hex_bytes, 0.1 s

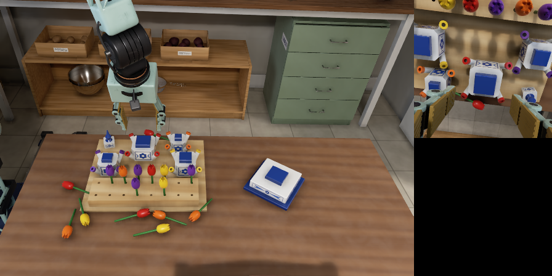R -168 709 856, -2 95 33, -100 -1 -2, 93. Base. Camera 870, 3 66 75, 100 -5 0

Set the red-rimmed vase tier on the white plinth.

80080581C7ED8047EC796800800800
